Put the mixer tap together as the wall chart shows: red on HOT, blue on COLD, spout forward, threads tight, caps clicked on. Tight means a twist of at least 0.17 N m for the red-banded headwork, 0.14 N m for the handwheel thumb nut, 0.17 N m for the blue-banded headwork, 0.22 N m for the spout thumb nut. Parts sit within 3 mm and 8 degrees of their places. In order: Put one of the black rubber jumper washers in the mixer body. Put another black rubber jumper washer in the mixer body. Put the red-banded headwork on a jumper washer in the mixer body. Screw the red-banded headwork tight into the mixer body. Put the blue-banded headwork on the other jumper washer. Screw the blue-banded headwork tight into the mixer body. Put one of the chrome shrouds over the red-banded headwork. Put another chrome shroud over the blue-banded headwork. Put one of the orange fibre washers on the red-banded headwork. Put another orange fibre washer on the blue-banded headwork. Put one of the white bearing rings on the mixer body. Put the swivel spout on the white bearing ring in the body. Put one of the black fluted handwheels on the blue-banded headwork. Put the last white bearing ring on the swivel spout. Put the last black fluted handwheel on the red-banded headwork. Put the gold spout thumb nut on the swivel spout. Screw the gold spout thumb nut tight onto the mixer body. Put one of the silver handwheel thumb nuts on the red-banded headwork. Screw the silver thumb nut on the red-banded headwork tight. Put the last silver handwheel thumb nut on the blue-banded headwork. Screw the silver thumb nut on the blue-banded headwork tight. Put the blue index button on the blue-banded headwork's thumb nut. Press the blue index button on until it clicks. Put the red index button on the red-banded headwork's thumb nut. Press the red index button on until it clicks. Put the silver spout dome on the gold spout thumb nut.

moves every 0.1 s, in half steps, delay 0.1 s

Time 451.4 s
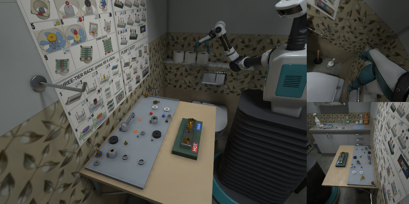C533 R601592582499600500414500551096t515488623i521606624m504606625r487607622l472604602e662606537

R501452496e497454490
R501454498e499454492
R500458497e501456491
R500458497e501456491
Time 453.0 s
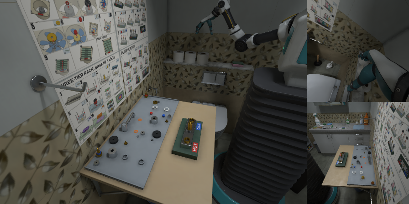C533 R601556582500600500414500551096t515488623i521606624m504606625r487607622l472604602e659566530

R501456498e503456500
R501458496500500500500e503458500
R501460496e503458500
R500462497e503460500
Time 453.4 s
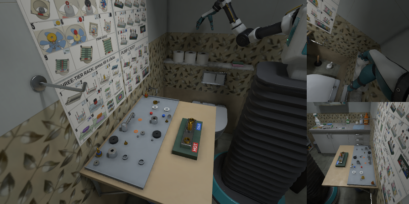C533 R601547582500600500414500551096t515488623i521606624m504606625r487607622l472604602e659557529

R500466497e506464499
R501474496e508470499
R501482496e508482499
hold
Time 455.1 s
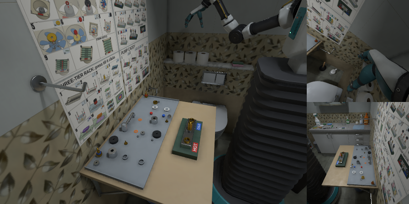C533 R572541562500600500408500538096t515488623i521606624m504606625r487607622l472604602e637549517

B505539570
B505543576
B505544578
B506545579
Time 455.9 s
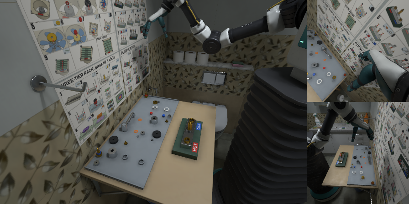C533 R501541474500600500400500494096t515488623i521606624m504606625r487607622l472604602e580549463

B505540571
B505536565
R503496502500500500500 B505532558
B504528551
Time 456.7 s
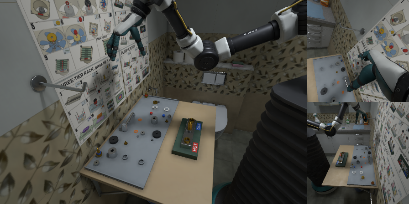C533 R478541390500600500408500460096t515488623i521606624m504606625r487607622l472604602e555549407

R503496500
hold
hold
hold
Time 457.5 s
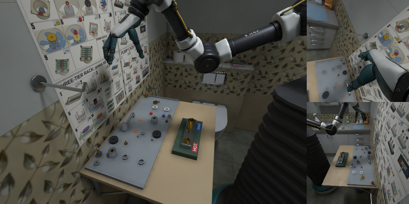C533 R478541384500600500409500458096t515488623i521606624m504606625r487607622l472604602e554549402

hold
R512506501500504500500
R522518501500508500500
R536536501499514502500
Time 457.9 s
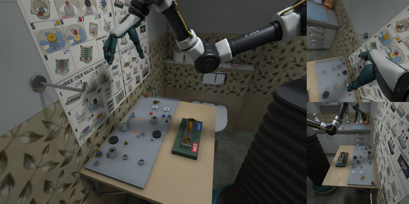C533 R478541384500600500409500458096t515488623i521606624m504606625r487607622l472604602e555550403

R552554503499522502500
R568574505500530500500
R577586506500534500500
R581594507501536498500
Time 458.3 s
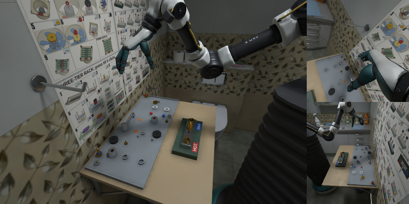C533 R488554385499600500403499474096t515488623i521606624m504606625r487607622l472604602e565561412

R581596507501536498500
R583598505498536499500
R583596505498536499500
R583596505501536498500
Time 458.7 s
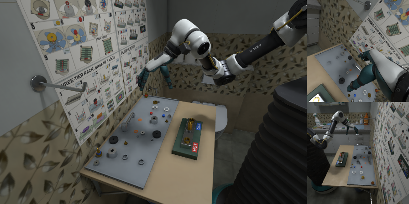C533 R505575387499600500400499501096t515488623i521606624m504606625r487607622l472604602e585575421

R580594506501536498500
R569580503501532498500
R558568502501526498500
R539548501501518498500
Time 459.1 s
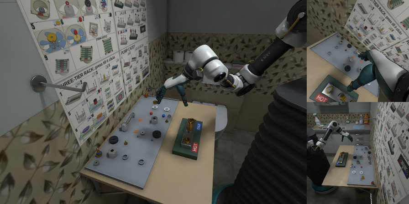C533 R522594389499600499404499526096t515488623i521606624m504606625r487607622l472604602e607587415

R523530502501510498500
R510512500
R504502498500502500500
hold
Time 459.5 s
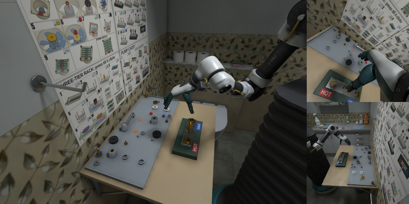C533 R528602390500600500406500535096t515488623i521606624m504606625r487607622l472604602e616591411

hold
hold
R500498497
R500498503500504500500
R501498516500510500500
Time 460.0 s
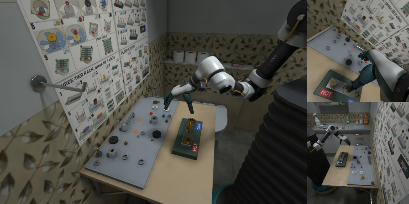C533 R528602390499600500407500536096t515488623i521606624m504606625r487607622l472604602e616591411

R505498538500522500500
R509498563500538500500
R511496587501552498500
R511496607501564498500
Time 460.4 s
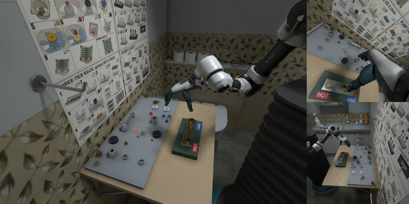C533 R529602398499600499414500550096t515488623i521606624m504606625r487607622l472604602e616587420

R510496606500564500500
R509496590500556500500
R507496572500544500500
R505496551502532501500
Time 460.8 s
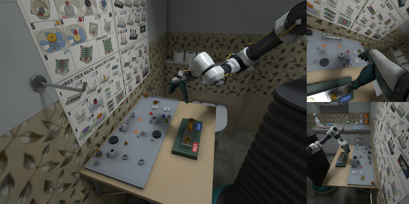C533 R531602420500600499443500582096t515488623i521606624m504606625r487607622l472604602e610567447

R503494530502522501500
R500496510501512498500
hold
hold
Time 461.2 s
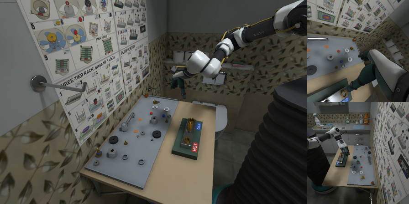C533 R532602428500600500459500591096t515488623i521606624m504606625r487607622l472604602e604547458

hold
hold
R500498497
hold
Ri499500500m500491500r500498500
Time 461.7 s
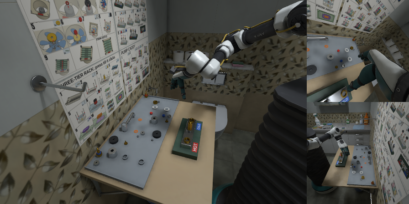C533 R532602428500600500459500591096t515488623i521606624m504606625r487607622l472604602e604548458

Ri497500500m500470494r500475500l501490505
Ri495500500m501447474r501445484l504460505
Ri495500500m502448453r502440459l507438484
Rm502468456r502460446l506447458
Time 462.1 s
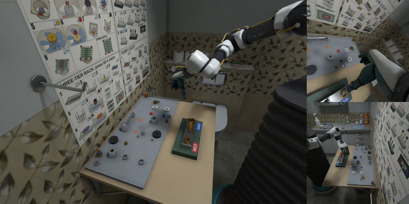C533 R532602428500600500459500591087t515488623i518606624m504575618r488580621l473591608e604548458

Rl503474457
Rm501499492l500496472
Rm500500498r501500495l500500492
Rl501500498
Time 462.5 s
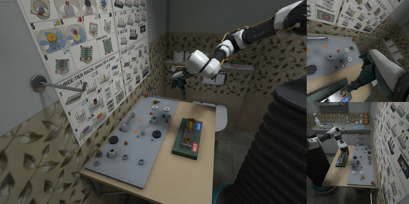C533 R532602428500600500459500591072t515488623i515605624m506543575r490540568l478539565e604548458

Rr500500499l501500498
Rt500502501i500496501l501501497
R498500496500498500500t500512502i500483502
R497504498500496500500t500512501i500483501
R494512498500492500500t500513501i500487501
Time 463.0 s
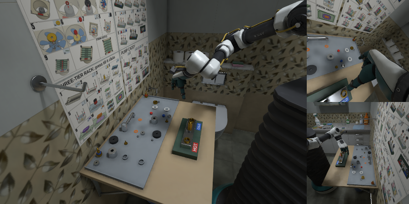C533 R532602428500600500458500591062t515493624i515595626m506544574r490540566l479539560e604548458

R491518499500486500500i500489500
R488528499500482500500i500488500
R484534501502476501500t500502498
R482544502500472503500t500507499i500488500
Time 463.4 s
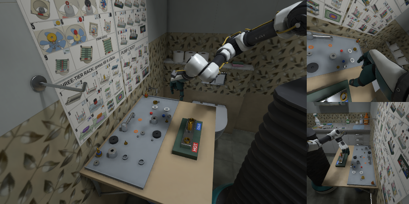C533 R530608429501600500448500586043t515504625i515579626m506544574r490540566l479539560e607551457

R480550503499468502500t500510500i500488500
R479558502500464500500t500511500i500489500
R478562504502460501500t500511500
R476566505502458501500t500510500
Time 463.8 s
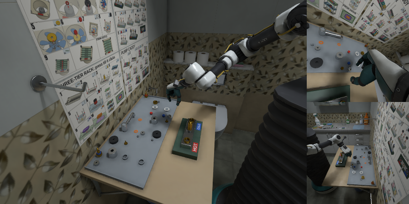C533 R526619430500600500429500570026t515514625i515566626m506543574r490540566l479539560e612559454

R476564505499460502500t500511500
R478558504499464502500i500499500
R480552503499468502500t500509498i501489497m500500499r500500499l500500499
R483544503499474502500t500505500i500499500m500501500r500500501
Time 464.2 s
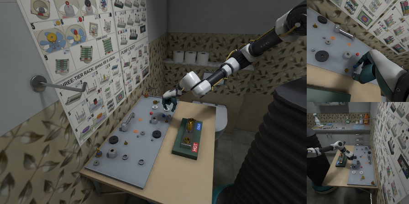C533 R521633431500600500412500547013t515526625i515564626m506543574r490540566l479539560e616566449

R487536501500478503500t500511497i501490497m500500499r500500499l500500499
R490528500502486501500t499498500i499506501
R496522499500492500500t499499501m500499500r500501500l500500501
R497514498m500500501r500500501l500500501
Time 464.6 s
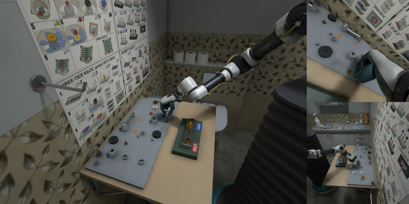C533 R518641432500600500406500535005t515532623i516559624m506544573r490540565l479539559e617571445

R500514497t500499501
R501510498
R501508498
R500506497
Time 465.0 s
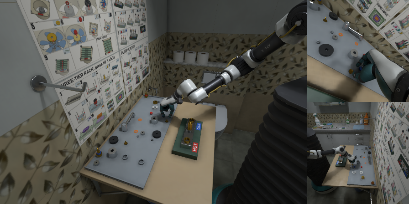C533 R518644432500600500406500534010t515529625i515564625m506544575r490540566l478539560e617573442

R500506497
R500504500
hold
R500498497
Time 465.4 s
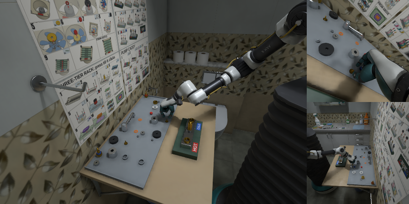C533 R518646432500600500406500534010t515529625i515564625m506544575r490540566l478539560e617574441

R500498497
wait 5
R501494496
hold
hold
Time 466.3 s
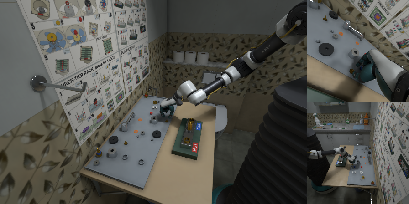C533 R518646432500600500406500534010t515529625i515564625m506544575r490540566l478539560e617574441

hold
R500500500
R502502501
R503504500
R501508498
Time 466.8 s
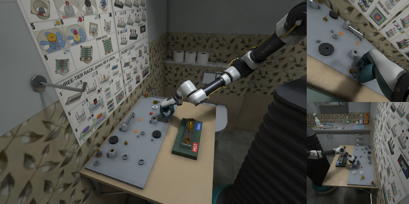C533 R518646432500600500406500534010t515529625i515564625m506544575r490540566l478539560e617574441

R501514498
R500518497
R500516497
R500510497
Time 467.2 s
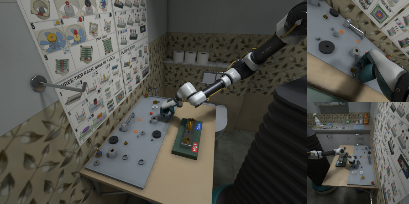C533 R518649432500600500406500534010t515529625i515564625m506544575r490540566l478539560e618576438

R501504498
hold
hold
hold
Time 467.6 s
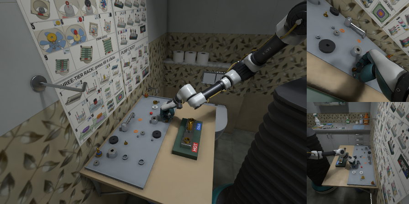C533 R518651432500600500406500534010t515529625i515564625m506544575r490540566l478539560e618577437

Rt500506500i500497501
hold
Rt500506500i500495500
Rt500505500i501493500
Rt500505500i501493500
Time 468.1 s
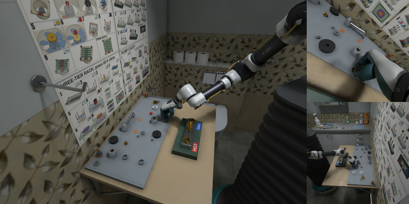C533 R518651432500600500406500534002t515535625i515560626m506544574r490540566l478539560e618577437

Rt500505500i501494500
Rt500505500i501494499
Rt501503498i501495498l501500499
Rt501506497i501493497m500500497r500500497l501500497
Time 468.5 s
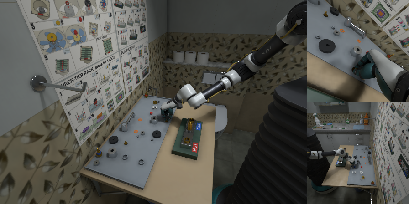C533 R518651432500600500406500534000t515538625i516555626m506544574r490540566l478539560e618577437

hold
R500494497t501508498i501493498m500500497r500500497
R500490497m500500497r500500497l500500498
R500486497m500500497l500500498
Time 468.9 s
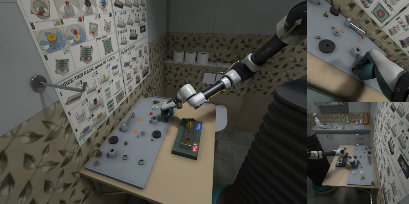C533 R518650432500600500406500534000t515539624i516555626m506544571r490540563l479539557e618577437

R501482498
R501484498i501492498m500500497r500501498l500501498
hold
hold
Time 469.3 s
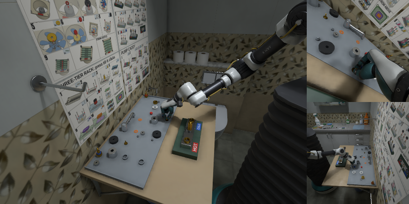C533 R518648432500600500406500534000t515539625i516555626m506544568r490540560l479540555e618576439

hold
R501494491t500507498m500500499r500501499
R505488484500498500500
R510482473500496500500
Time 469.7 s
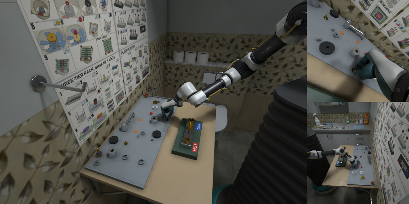C533 R518648432500600500406500534000t515539625i516554626m506544567r490541560l478540554e618576439

R515476462500494500500
R522468449500492500500
R527460436501490498500
R530454421501488498500
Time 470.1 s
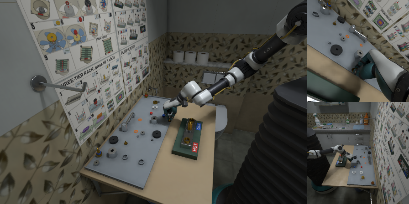C533 R522643424499600500405500530000t515539625i516554626m506544566r490541559l478540554e621575440

R534450409500488500500
R536446403500486500500
R538446399500486500500
R538448399500486500500
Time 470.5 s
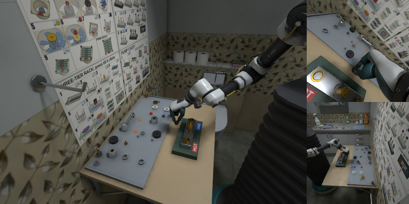C533 R530631403499600500402499520000t515539625i516554626m506544566r490541559l478540554e627581433

R538454404500486497500
R532464415500488497500
R525478432500490500500
R515498459500494500500
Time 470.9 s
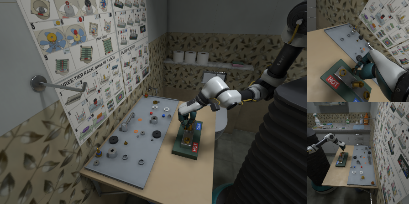C533 R537623384500600500401500511000t515539625i516554626m506544566r490541559l478540554e634591412

R507514480498496499500
R501520491
R500518497
R501512498
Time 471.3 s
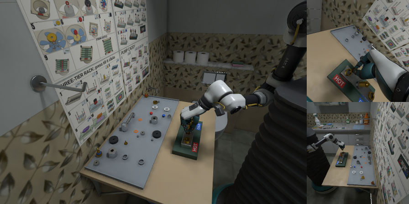C533 R539626380500600500400500508000t515539625i516554626m506544566r490541559l478540554e637593404

R500506497
R500502497
hold
hold
hold
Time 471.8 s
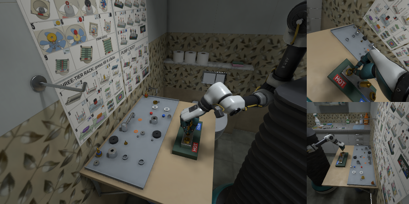C533 R539627380500600500400500508000t515539625i516554626m506544566r490541559l478540554e638592404

hold
R500504497
R500512497
R500522497502502501500
R500526497
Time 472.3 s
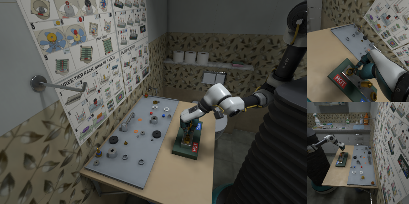C533 R539629380500600500400500508000t515539625i516554626m506544566r490541559l478540554e638592404

R500526497
R500520497
R501512498
R501506498
